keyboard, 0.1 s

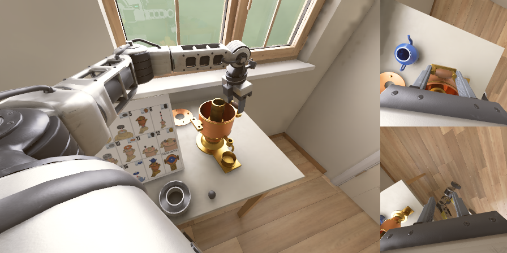R 425 161 -75, -1 100 0, 4 0 -100, 42. L 185 341 467, 23 97 11, 43 0 -90, 57. Base. Head 40 45. Camera 524, 0 70 71, 100 0 0

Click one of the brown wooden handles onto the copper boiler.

L> f2 s1 x10
